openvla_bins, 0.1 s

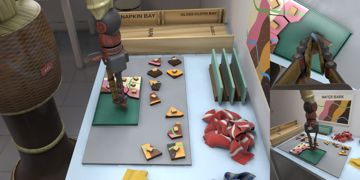R -55 15 1066, 9 77 63, 44 53 -72, 13. Camera 768, -9 -77 -64

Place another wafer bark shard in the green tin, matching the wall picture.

118 121 136 127 123 124 21
